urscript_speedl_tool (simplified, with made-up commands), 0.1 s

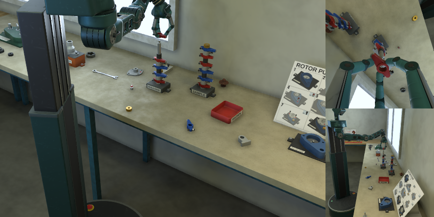R 7 726 1861, 0 100 -1, -99 0 14, 31, tips 0 -23 151, 22 13 151, -19 11 151. Base. Camera 1037, 1 53 85, 100 -2 0

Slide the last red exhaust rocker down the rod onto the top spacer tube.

speedl(in_tool([0.000, 0.001, 0.089, 0.00, 0.00, 0.00]), a=5)
rq_move(228)
set_thumb([0.000, 0.000, 0.000])
set_index([0.000, 0.000, 0.000])
set_middle([0.000, 0.000, 0.000])
set_base([0.000, 0.000, 0.00])
